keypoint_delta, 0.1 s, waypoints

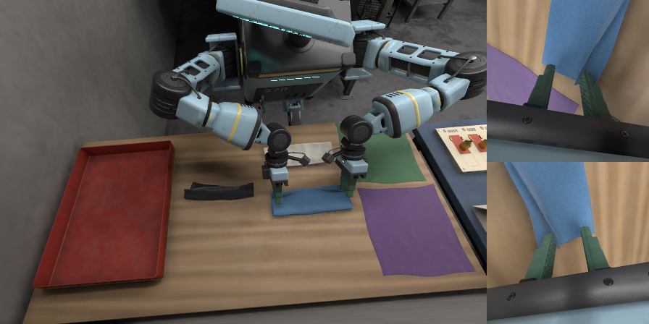R 84 715 286, 5 84 -54, 7 -54 -84, 34. L 312 714 305, 4 84 -55, -7 55 83, 34. Base. Camera 1597, -3 86 51, 100 4 0

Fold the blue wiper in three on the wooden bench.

R500496499500502507500506505 L501498499498503507498505505 B500500500
